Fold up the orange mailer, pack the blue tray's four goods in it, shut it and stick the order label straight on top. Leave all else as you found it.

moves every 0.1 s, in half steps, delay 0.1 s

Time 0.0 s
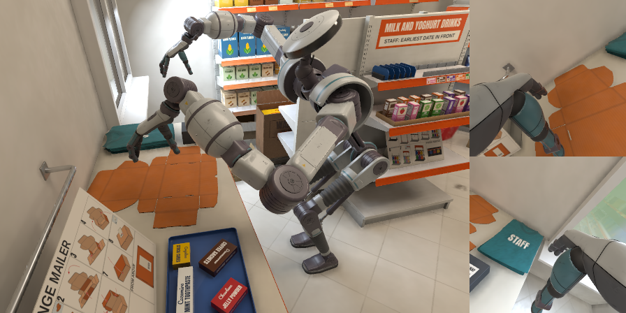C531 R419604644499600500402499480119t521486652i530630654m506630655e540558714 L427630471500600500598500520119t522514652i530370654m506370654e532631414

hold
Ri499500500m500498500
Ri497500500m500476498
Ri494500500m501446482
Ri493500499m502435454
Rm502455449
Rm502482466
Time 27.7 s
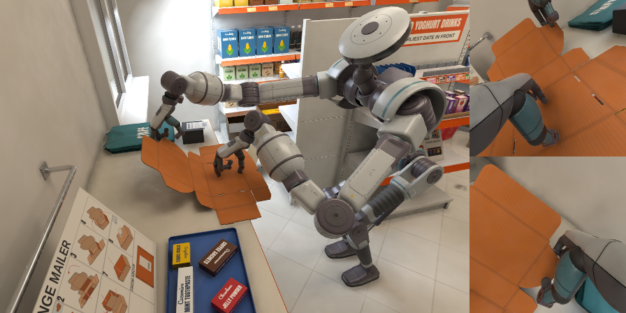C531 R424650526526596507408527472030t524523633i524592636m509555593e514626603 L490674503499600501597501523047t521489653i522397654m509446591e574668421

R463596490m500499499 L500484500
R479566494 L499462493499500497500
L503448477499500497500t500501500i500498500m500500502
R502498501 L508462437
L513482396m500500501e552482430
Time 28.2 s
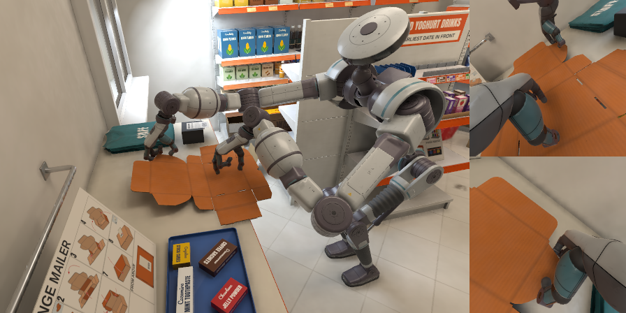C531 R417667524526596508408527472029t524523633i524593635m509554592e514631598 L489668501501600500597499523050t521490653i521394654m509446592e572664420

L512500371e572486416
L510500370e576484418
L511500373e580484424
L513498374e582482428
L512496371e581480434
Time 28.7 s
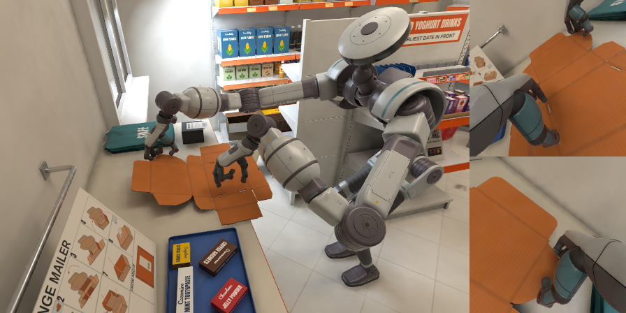C531 R417667524525596507408526472029t524523633i524593635m509554592e514631598 L492666471501600500597499523051t521491653i521393654m509446593e589660401

L511502378e577480443
L507512403
L506524436
L502522470
hold
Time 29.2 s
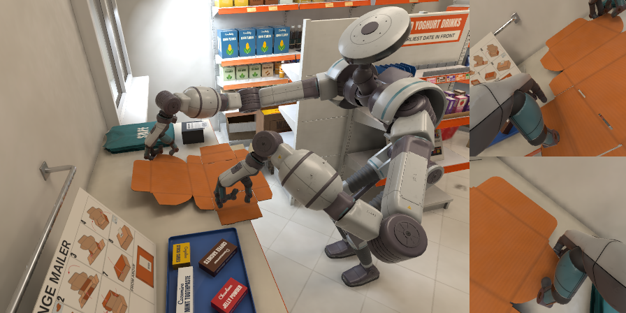C531 R417667524525597507408526472029t524523633i524593635m509554592e514631599 L495667445501600500597499523051t521491653i521393654m509446593e607656388

hold
hold
hold
L500502500
L500518500
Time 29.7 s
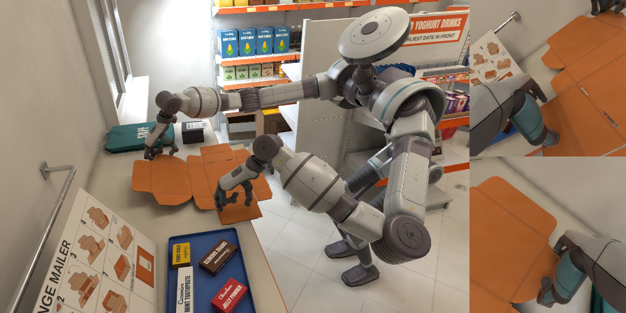C531 R417667524525596507408526472029t524523633i524593635m509554592e514631599 L495669443501600500597499523051t521491653i521393654m509446593e608656388

L500534500
L500536500
L500524500
L502516501
L502520501
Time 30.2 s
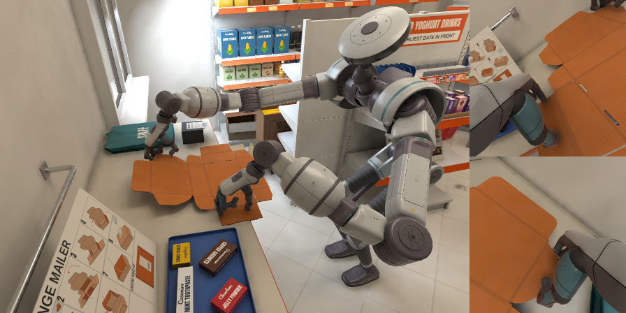C531 R417667524525597507408526472029t524523633i524593635m509554592e514631598 L495674443500600500597500523051t521491653i521393654m509446593e610659388

L500526500
L498530499t500502501
Ri500500501m500501501
L501532498i500500501
hold
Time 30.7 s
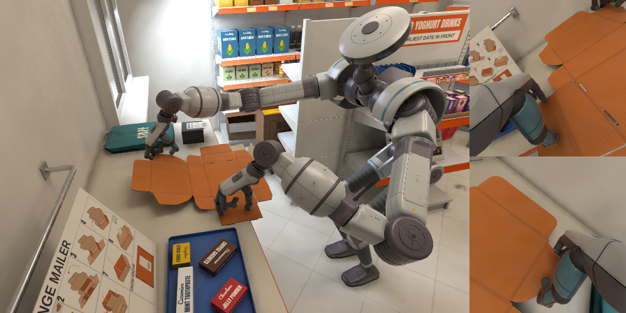C531 R417667525525597507408526472030t524523633i524593635m509554593e514631598 L495674443500600500597500523050t521490653i521393654m509446593e610659388

Lt501502500i501500501
R499498497 Lt501503500
R512466499 L500536500
R529432501i500500499 L500538500
R542412506499500502500 Lt500503500
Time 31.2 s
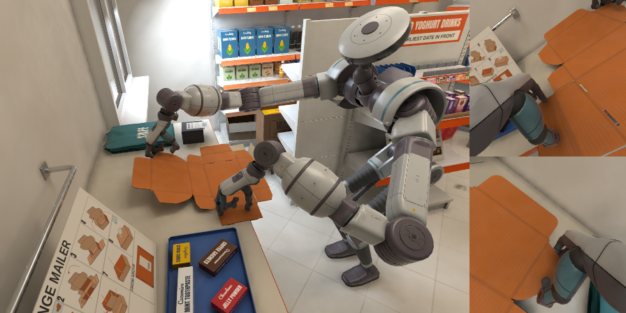C531 R419662525525597507407526472030t524523633i524593636m509555593e514631599 L495674443500600500597500523050t521491653i521394655m509446593e610659388

R550414508i500499499m500499499
R557422511499500502500e502480548
R563428512500500504500e507486556 Li501499500
R572438517499500506500e511494562
R576446519496494507500i501497499e515500564 Lt501504500
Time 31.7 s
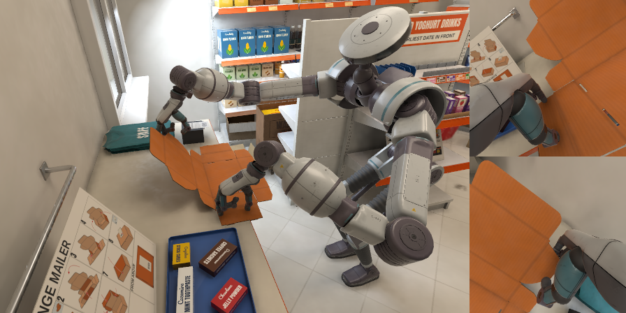C531 R434641528520598506406521472030t524523633i524594635m509554592e515626611 L495674443500600500597500524050t521491653i521393655m509446593e610659388

R570460525497470505500
R560470531497440505500m500501501
R551480533496422503500i500497499
R544486532496416500500
R540494527496414500500 Li500499499
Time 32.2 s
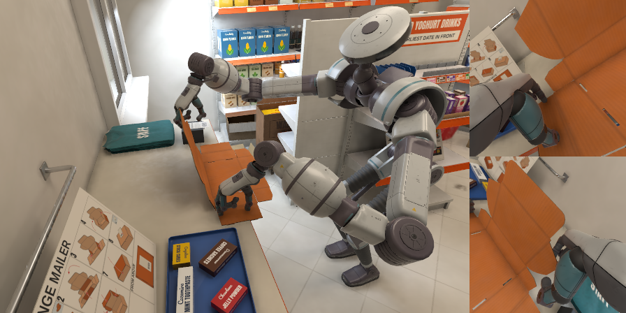C531 R451631535510599510425514436029t524523633i525592635m509555593e520628628 L495674443500600500597500523051t521491653i522393655m509446593e610659388

R537498524496414500500i500498500 Lt501505500
R536506521494414499500
R533514519495416497500i500499500e505512507
R533530515495422497500e504516505 Li499499501
R536544509496434498500 L503538499
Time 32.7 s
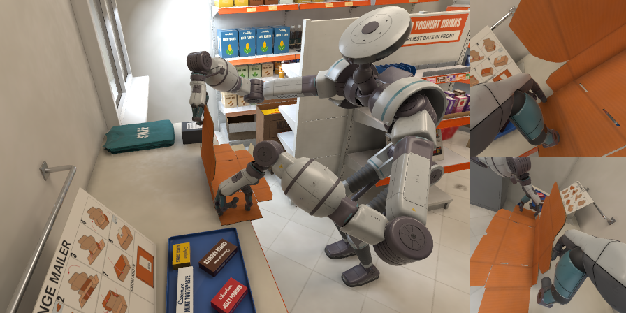C531 R461631542500599510488510401029t524523633i525591635m509555593e523632634 L495674443500600500597500523051t521491653i522393654m509446593e610659388

R541568503497458496500
R542582501499482497500i500501500 Lt502505501i500499501
R535596498
R525592495 Lt502506501
R517572493i499501501 L500540500
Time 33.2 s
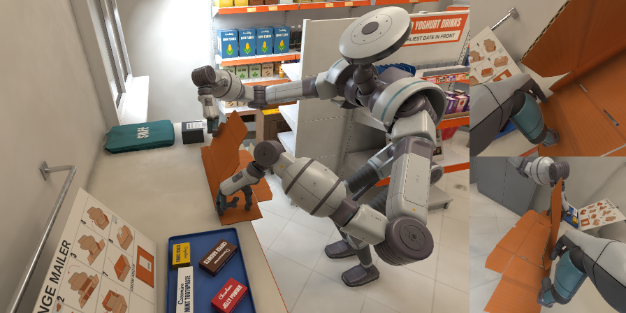C531 R472649543498600508513508401029t524523633i525591634m509555593e527642639 L495674444500600500597500523050t521490654i521393655m509446593e610659388

R512544495 Lt502507500
R505520498i499502501
Lt502507499i500498500
hold
hold
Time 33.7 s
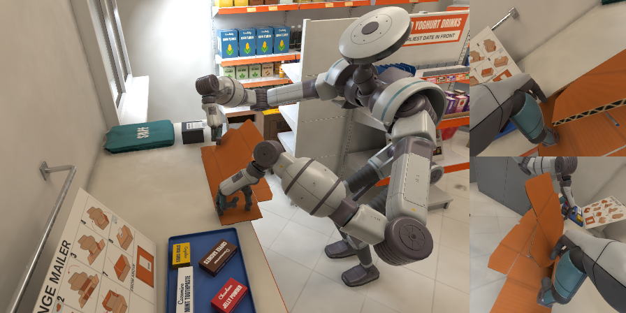C531 R475657543498600508513508401030t524523633i524592635m509555593e531647642 L495674444500600500597500523050t521491654i521393655m509446593e610659388

hold
Lt502507500
Li500497500
Lt503507500
hold
Lt503508500
Li500497499
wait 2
Li500497500
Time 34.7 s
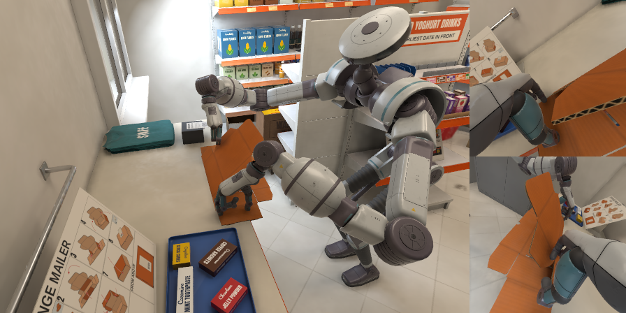C531 R475657543498600508513508401030t524523633i524593635m509555593e531647642 L495674443500600500597500523051t521491653i521393654m509446593e610659388

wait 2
R470488498492498498500t497497506i498505506 Li500497501
R443470498486500493500t496494512i497508512
R424464504488506480500t497491515i496513517 Lt503509500
R420472506498514470500t499492513i498510514e465462450
R419488513500528464500t502492508i500503508
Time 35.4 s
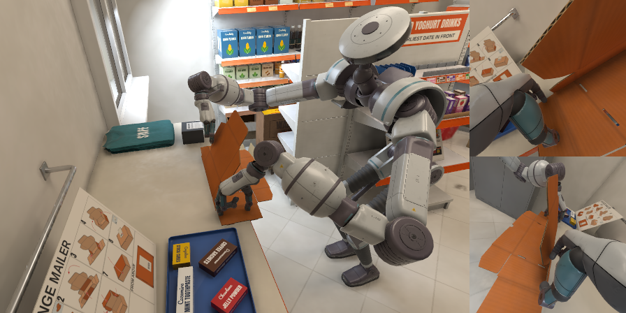C531 R466651543505600501512500401042t521517645i521603649m509555593e528645637 L495674443500600500597500523051t521491653i521393655m509446593e610659388

R422502516500542462500i502497503
R426516522498554461500t503498501
R433526522497560462500t502499500i501498500
R461544509492566471500t498499499i500500498 Li499496500
R495562497491570482500i499501498e554560575
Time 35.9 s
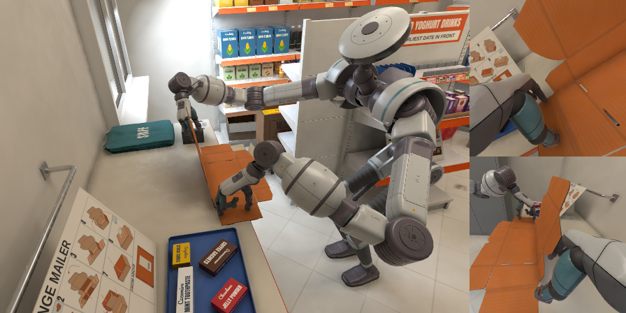C531 R450651547537593490475500403050t524509654i522605657m509555593e523641630 L495674443500600500597500523051t521491653i522394655m509446593e610659388

R516572490491572486500t498500500e571568595
R522570489489572487500i500502499
R523574487489572487500 Li500495500
R521568486489568490500
R514546489492544494500
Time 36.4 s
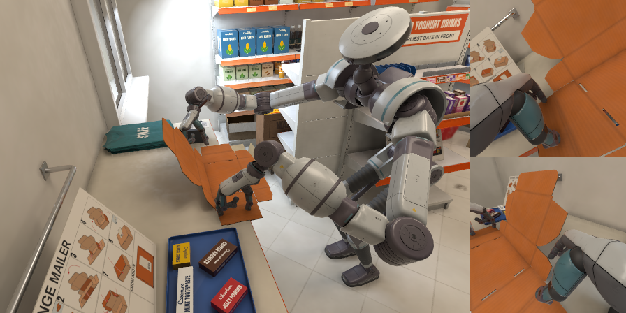C531 R452666544534585460423500436052t522509653i521607655m509555593e538656648 L495674444500600500597500523054t522493653i521393655m509446593e610659388

R505520494495518497500
R497506496498504499500 Lt501503500
Lt501501500
Lt501500500
Lt500499500
Lt500498500i500497499
Lt500497500
